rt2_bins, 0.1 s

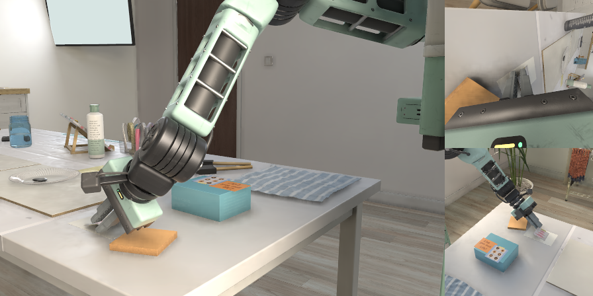R 541 482 21, 74 20 -64, 62 16 77, 8. Camera -137 757 270, 77 -61 -17, -62 -78 0

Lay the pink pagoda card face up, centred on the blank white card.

0 128 128 128 128 128 128 234
